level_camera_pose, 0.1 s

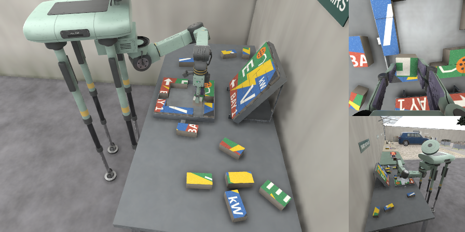R 113 747 895, 1 100 -1, 25 0 97, 51. Base. Camera 858, -1 71 71, 100 2 0
R528687474501600499525500597051 B500500500

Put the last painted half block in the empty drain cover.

R526686491500600500521500598041
